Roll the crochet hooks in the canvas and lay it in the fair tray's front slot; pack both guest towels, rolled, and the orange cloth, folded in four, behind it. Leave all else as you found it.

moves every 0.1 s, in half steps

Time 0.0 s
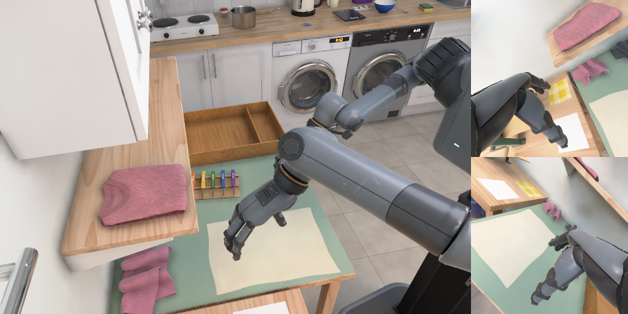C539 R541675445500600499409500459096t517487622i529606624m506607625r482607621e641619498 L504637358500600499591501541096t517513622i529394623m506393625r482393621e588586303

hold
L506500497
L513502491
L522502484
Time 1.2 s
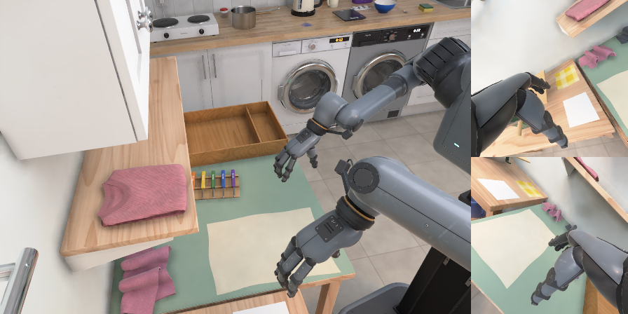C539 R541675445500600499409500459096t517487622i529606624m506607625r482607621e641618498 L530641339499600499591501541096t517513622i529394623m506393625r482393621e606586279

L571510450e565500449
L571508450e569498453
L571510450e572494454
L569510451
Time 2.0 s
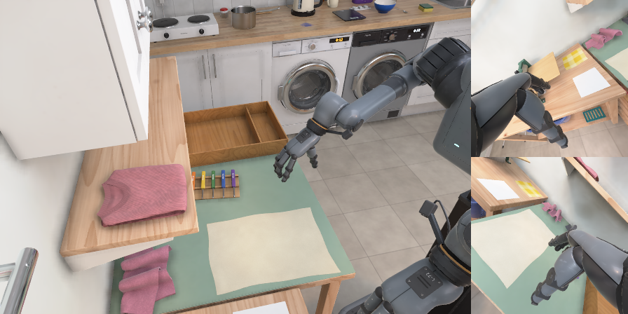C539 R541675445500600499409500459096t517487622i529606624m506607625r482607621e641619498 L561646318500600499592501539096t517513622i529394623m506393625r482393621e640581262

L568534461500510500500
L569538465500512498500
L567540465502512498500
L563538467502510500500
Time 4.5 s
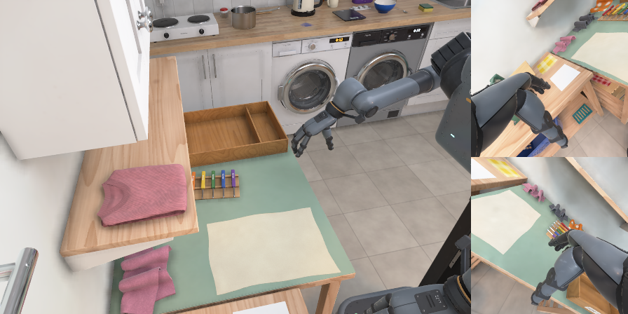C539 R559675473500600499401500484096t517487622i529606624m506607625r482607621e670618498 L567662324500600500600500497096t517513622i529394623m506393625r482393621e642569264

B500500434
B500500430
B500500427
B500500424
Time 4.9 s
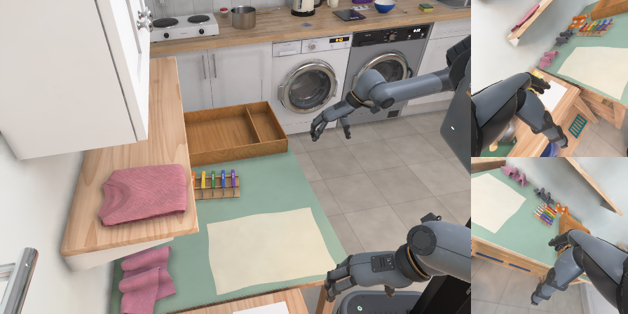C539 R578675491500600499400500505096t517487622i529606623m506607625r482607621e692617492 L555662343500600500597500477096t517513622i529394623m506393625r482393621e615569269

B500500421
B500500419
B500500417
B500500416
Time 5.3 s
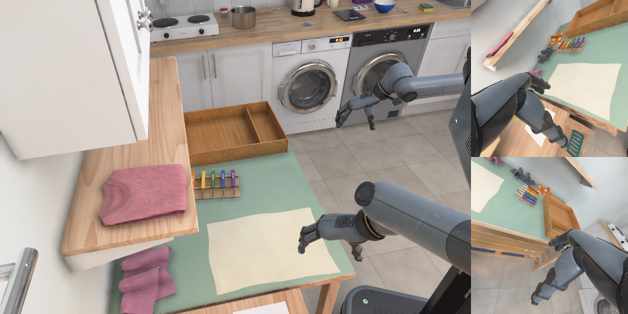C539 R604675506500600500404500529096t517487622i529606623m506607625r482607621e715617480 L546662368500600500589500454096t517513622i529394623m506393625r482393621e586569282

B500500415
B500500414
B500500414
B500500415
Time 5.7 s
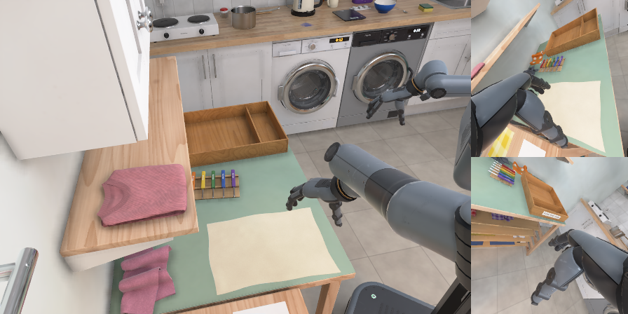C539 R635675515500600500415500553096t517487622i529606623m506607625r482607621e735617461 L544662397500600500574500432096t517513622i529394623m506393625r482393621e560569303

B500500417
L500500500 B500500419
B500500420
B500500422
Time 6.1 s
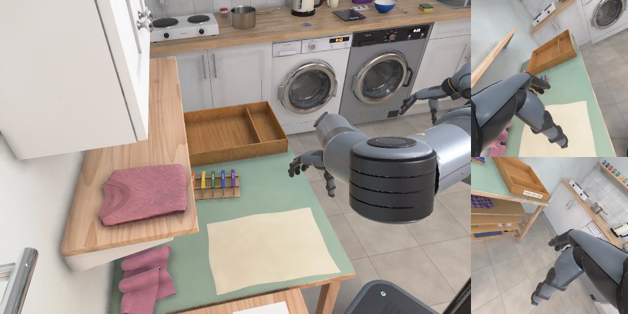C539 R666675515499600500431500572096t517487622i529606623m506607625r482607621e750617439 L548662424500600500555500416096t517513622i529394623m506393625r482393621e541569328

B500500425
B500500429
B500500432
B500500435
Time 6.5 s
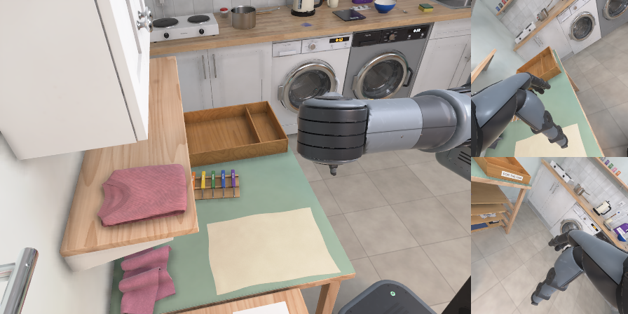C539 R690675511499600500446500584096t517487622i529606623m506607625r482607621e758617416 L556662444500600500537500407096t517513622i529394623m506393625r482393621e530569355

B500500440
B500500445
B500500451
B500500456
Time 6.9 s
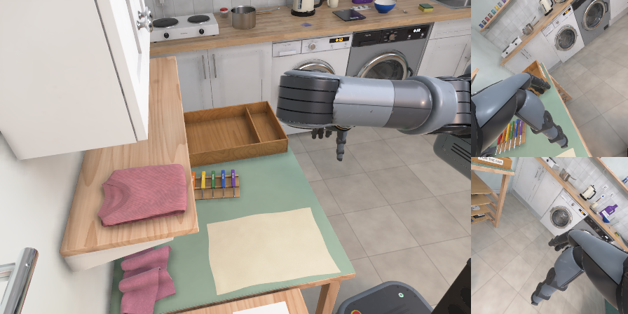C539 R712675501499600500464500593096t517487622i529606624m506607625r482607621e760617398 L568662462500600500518500402096t517513622i529394623m506393625r482393621e525569376

B500500461
R498500500 B500500466
L498500498 B500500472
B500500479
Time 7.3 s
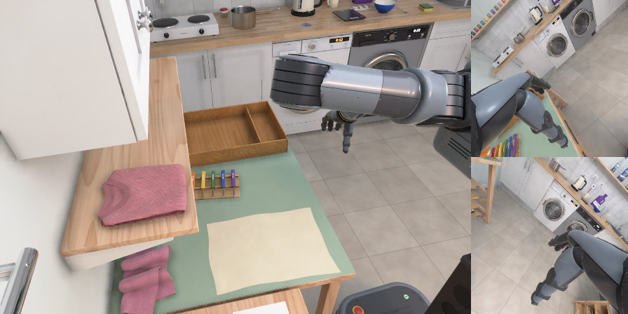C539 R724675494499600500474500597096t517487622i529606623m506607625r482607621e760618386 L576662470500600500508500400096t517513622i529394623m506393625r482393621e524569390

B500500484
R498498502 B500500490
hold
R500500500 B506500500
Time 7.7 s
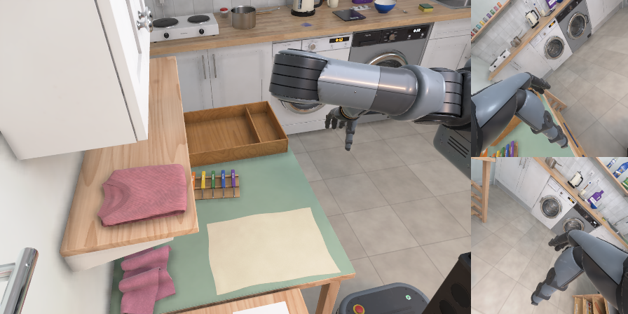C539 R727675492499600500477500597096t517487622i529606623m506607625r482607621e760618383 L579662473500600500504500400096t517513622i529394623m506393625r482393621e524569394

B518500501
B530500501
L497504510 B541500501
B551500501
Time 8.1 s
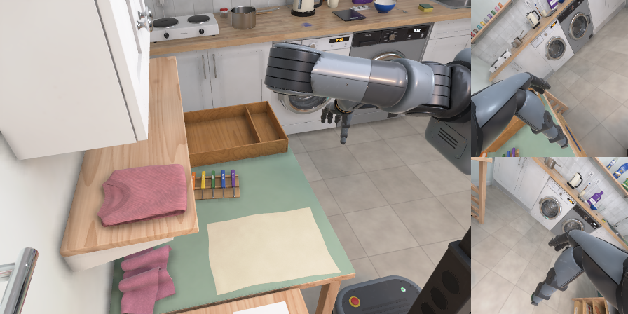C539 R724675503499600501477499597096t517487622i529606623m506607625r482607621e757618395 L576662483500600501505501400096t517513622i529394623m506393625r482393621e522569405

B557500501
B561500501
B563500501
B563500501
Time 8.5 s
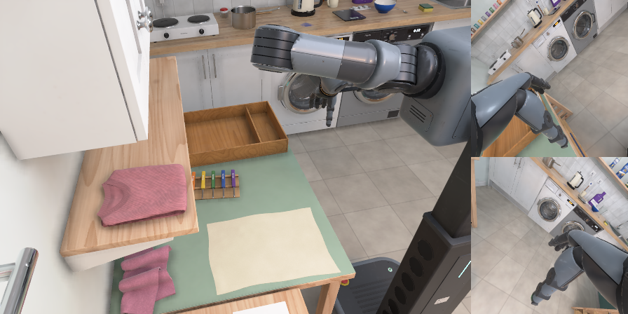C539 R718675529499600500477500597096t517487622i529606623m506607625r482607621e752618421 L570662510500600500505500400096t517513622i529394623m506393625r482393621e516569431

B559500501
B553500501
B545500501
B536500501
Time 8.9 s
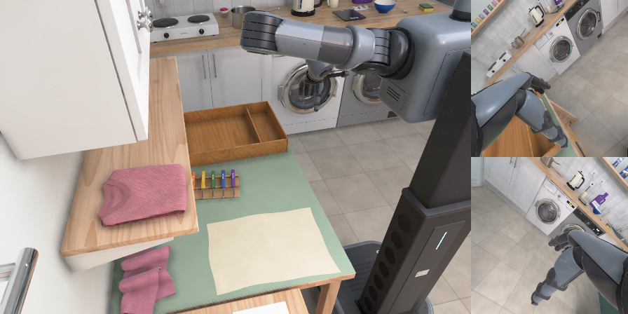C539 R712675554500600500477500597096t517487622i529606623m506607625r482607621e746618444 L564663534500600500505500400096t517513622i529394623m506393625r482393621e511569454

B524500500
B511500500
B502500502
B499500507
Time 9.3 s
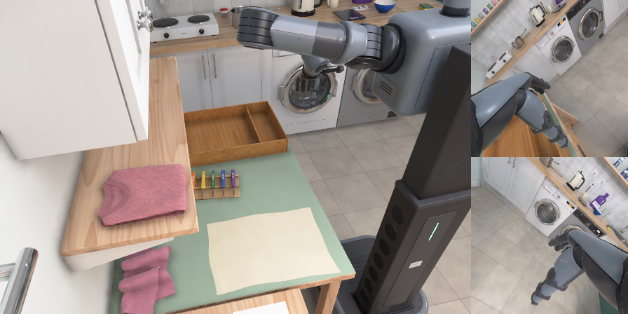C539 R710675560500600500477500597096t517487622i529606623m506607625r482607621e745618451 L562663539500600500505500400096t517513622i529394623m506393625r482393621e509569460

B500500515
B500500523
R497502506 L496502504 B500500530
B500500536
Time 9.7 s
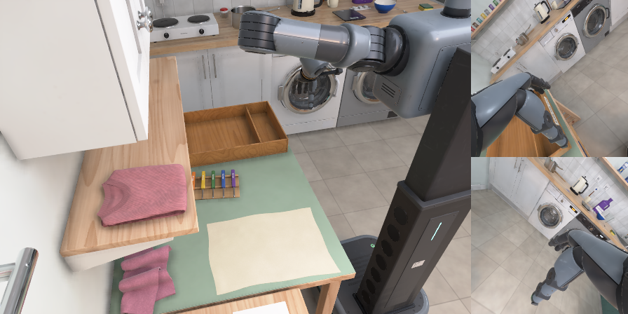C539 R704675564499600500471500596096t517487622i529606623m506607625r482607621e745618457 L558662534500600500512500401096t517513622i529394623m506393625r482393621e509569452

B500500542
B500500548
R500498498 B500500554
B500500559
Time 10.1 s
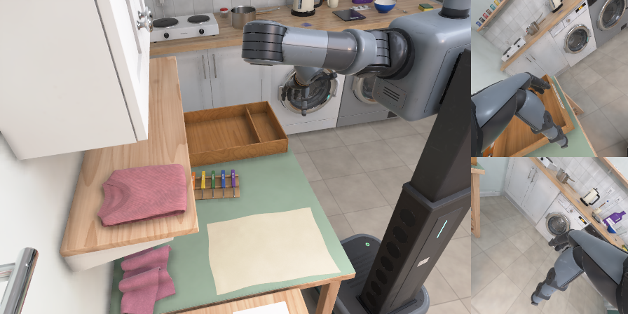C539 R689675572499600500457500590096t517487622i529606623m506607625r482607621e744618473 L548662521500600500526500403096t517513622i529394623m506393625r482393621e512569433

R498500502 B500500563
B500500567
L500500498 B500500572
R500500498 B500500576
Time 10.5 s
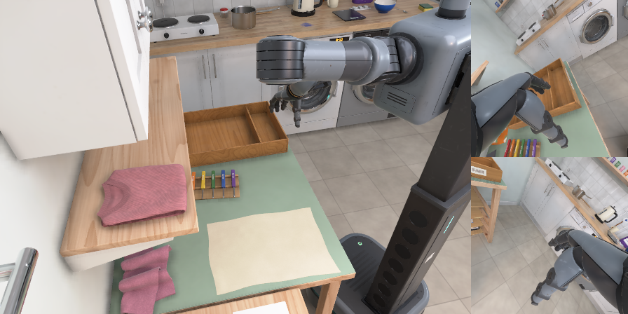C539 R664675580499600500440500580096t517487622i529606623m506607625r482607621e739618495 L537662502500600500545500411096t517513622i529394623m506393625r482393621e520569408

B500500578
B500500580
L500500500 B500500583
B500500584
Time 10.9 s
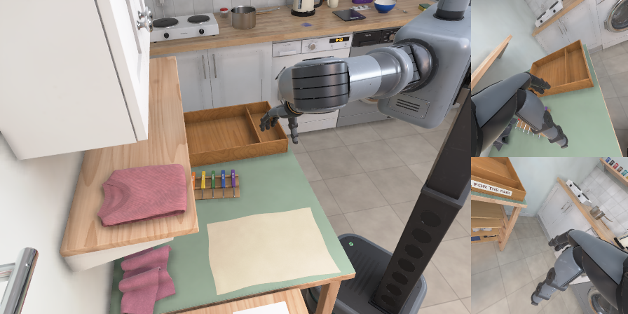C539 R634675583500600500422500563096t517487622i529606623m506607625r482607621e727618518 L529662476500600500565500424096t517513622i529394623m506393625r482393621e535569381

L500500498500498500500 B500500584
B500500584
B500500584
B500500583
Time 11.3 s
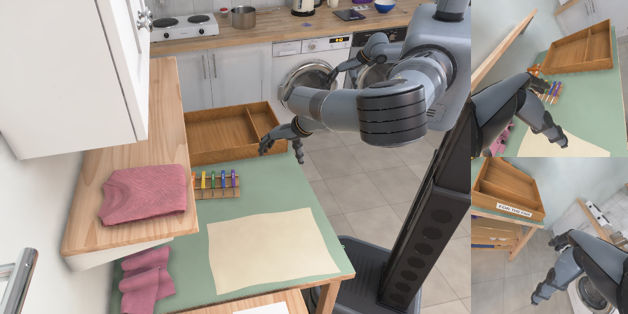C539 R603675578500600500409500541096t517487622i529606623m506607625r482607621e710618539 L529662448500600500583500444096t517513622i529394623m506393625r482393621e559569357

B500500580
B500500577
B500500574
B500500571
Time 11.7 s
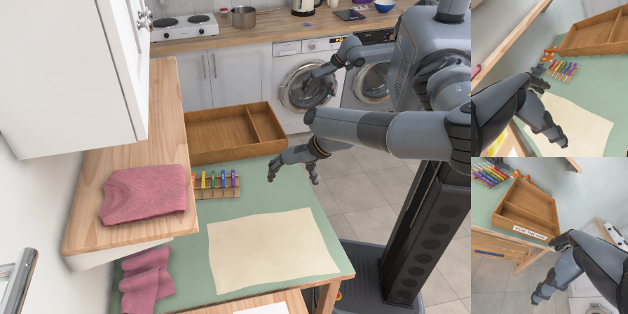C539 R576675566500600500402500518096t517487622i529606623m506607625r482607621e689618553 L534662422500600500594500465096t517513622i529394623m506393625r482393621e585569342

B500500567
B500500562
L500500502 B500500556
B500500551
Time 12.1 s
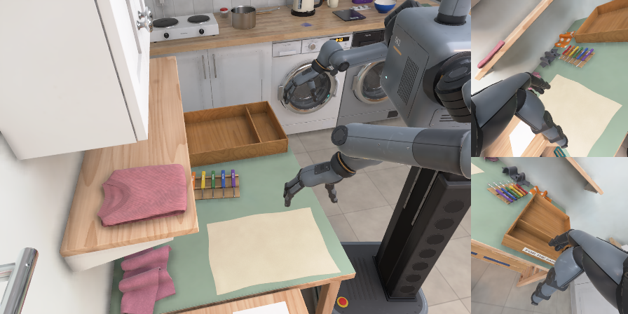C539 R556675552500600500400500499096t517487622i529606623m506607625r482607621e670618561 L543662403500600500599500483096t517513622i529394623m506393625r482393621e608569334

B500500546
B500500539
B500500532
R500500502 B500500526
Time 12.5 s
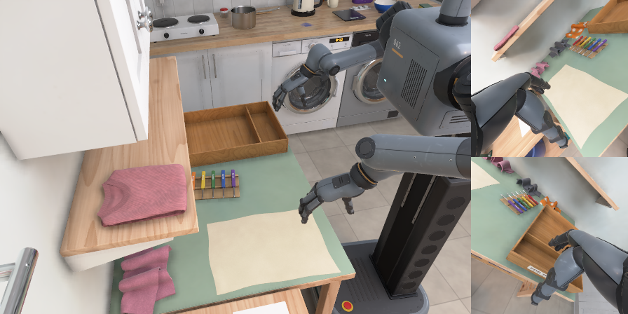C539 R545675541500600500401500487096t517487622i529606623m506607625r482607621e657618565 L551662392500600500600500496096t517513622i529394623m506393625r482393621e624569331

L498498502500502500500 B500500520
B500500513
R502500502
hold
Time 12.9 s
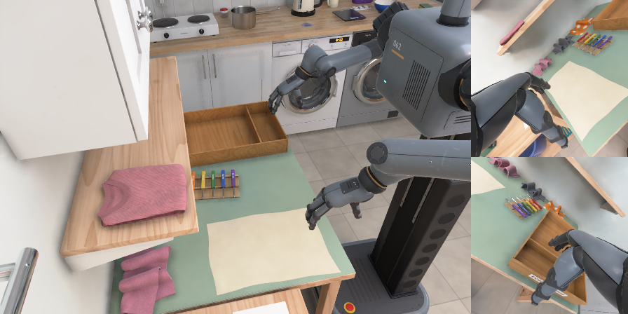C539 R542675537500600500402500483096t517487622i529606623m506607625r482607621e652618565 L554662388500600500600500499096t517513622i529394623m506393625r482393621e629569330

hold
hold
hold
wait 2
Rr501485501
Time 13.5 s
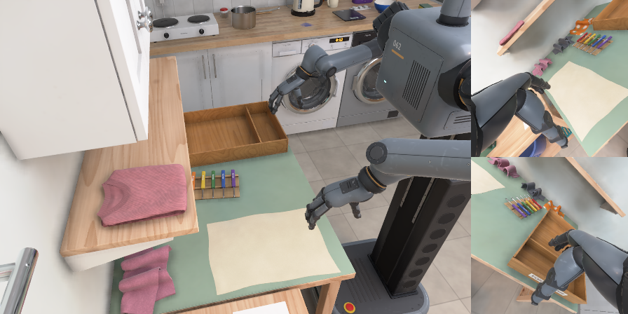C539 R542675538500600499401500483096t517487622i529606623m506607625r482607621e653618565 L553662389500600500600500499096t517513622i529394623m506393625r482393621e629569330

Rr504457493
Rr505439466
Rr503453449
Rr501479459
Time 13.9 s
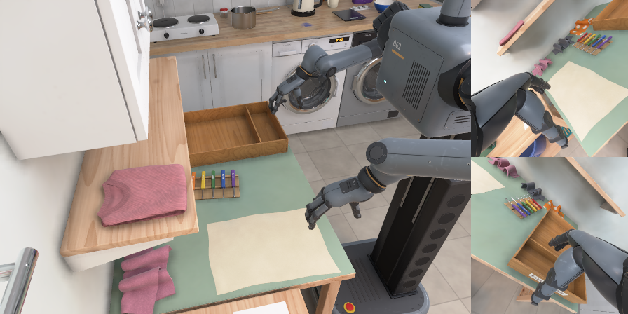C539 R542675538500600499401500483096t517487622i529606623m506607625r487543589e653618565 L553662389500600500600500499096t517513622i529394623m506393625r482393621e629569330

hold
Rr500499493
Rr500500496
Rr500501497
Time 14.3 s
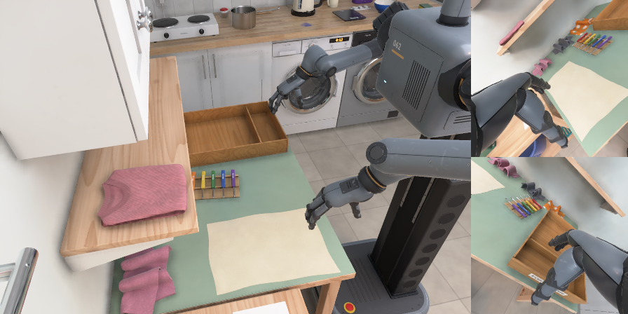C539 R542675538500600499401500483096t517487622i529606623m506607625r487539568e653618565 L553662389500600500600500499096t517513622i529394623m506393625r482393621e629569330

hold
Le508508497
hold
hold
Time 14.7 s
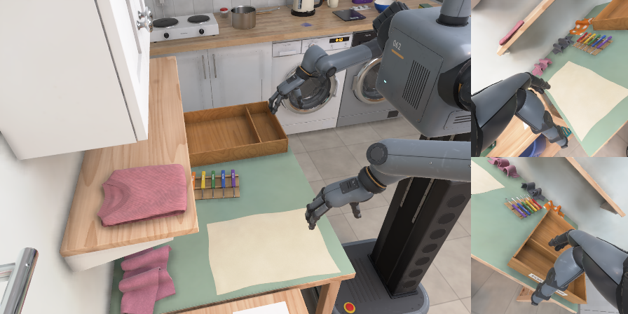C539 R542675538500600499401500483096t517487622i529606623m506607625r487540567e653618565 L554662389500600500600500499096t517513622i529394623m506393625r482393621e630570330

Le504510500
hold
Le506512499
hold
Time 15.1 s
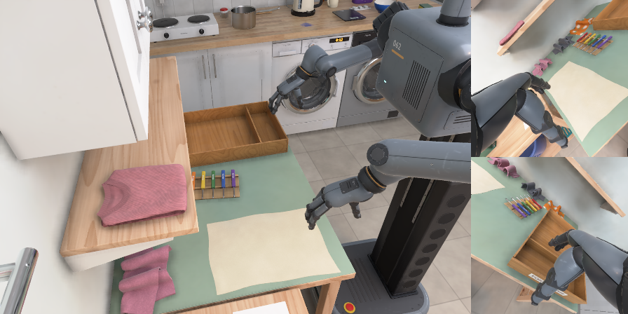C539 R542675538500600499401500483096t517487622i529606623m506607625r487540567e653618565 L553662389500600500600500499096t517513622i529394623m506393625r482393621e631572330

Le508516499
hold
R493498495e488484517 L502500496e510502501
R487494487e473470533 L501498490
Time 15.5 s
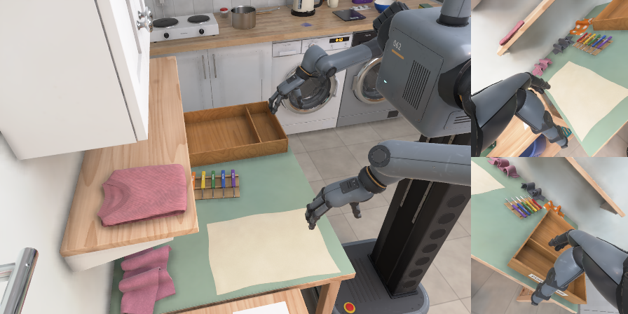C539 R542675537500600499401500483096t517487622i529606623m506607625r487540567e651616567 L554662388500600500600500499096t517513622i529394623m506393625r482393621e633574330

R480492480e465478532 L505498485
R473490475e462502520 L506496483
R466488467 L510498479
R459484458 L511498473500502500500
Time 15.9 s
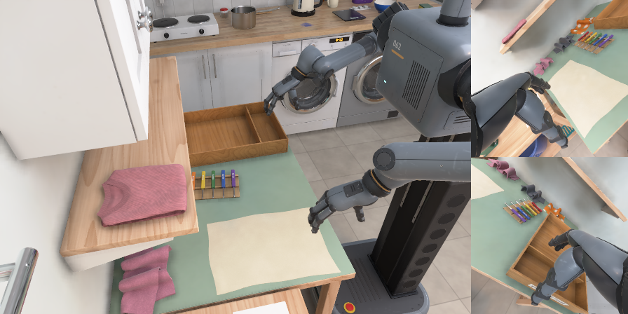C539 R536673532500600500401500483096t517487622i529606623m506607625r487540567e643616572 L555662385500600500600500499096t517513622i529394623m506393625r482393621e634566332

R453480451 L513496467
R446478445 L514496462
R444478444 L516496460500502500500
R444478442 L516496460
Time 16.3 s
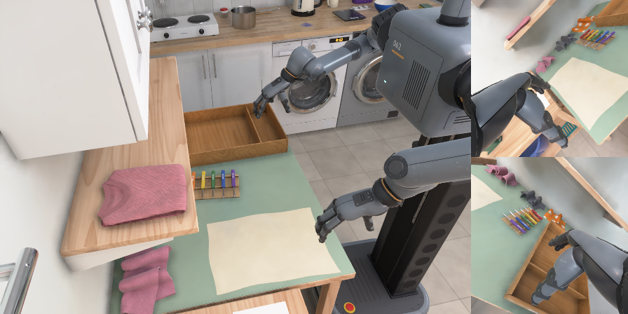C539 R525668520500600500401500483096t517487622i529606623m506607625r487540567e625623574 L558661377499600500600501497096t517513622i529394623m506393625r482393621e636553338

R444478442 L516496460
R444478442 L516498462500502500500
R442480442 L516496462
R442486442498502500500 L514496460500502498500
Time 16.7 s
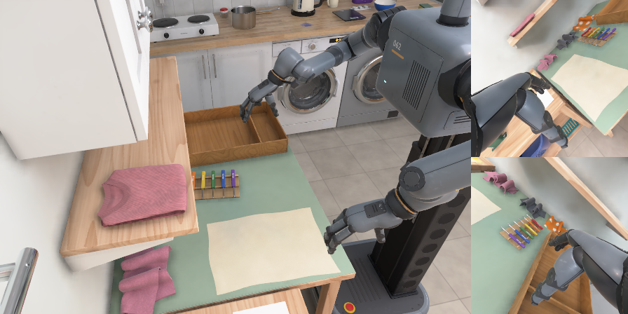C539 R512664508500600500401500483096t517487622i529606623m506607625r487540567e604629571 L562660368499600500600501496096t517513622i529394623m506393625r482393621e636543344

R442496444498504500500 L514496460
R440502444498506502500 L514496462
R440506444500506502500 L516496462500502500500
R440508444500506500500 L518498460
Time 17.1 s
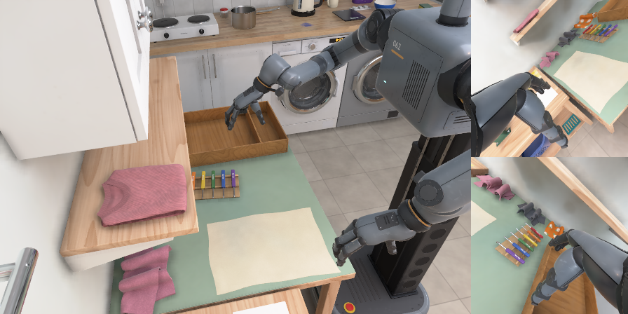C539 R499664495500600500401500487096t517487622i529606623m506607625r487540567e587635561 L565659360500600500600500495096t517513622i529394623m506393625r482393621e634537350

R440510444500506500500 L516498460
R440510444500506502500 L514496462502502500500
R444508449500506502500 L514496464
R451506457500506502500 L513496469
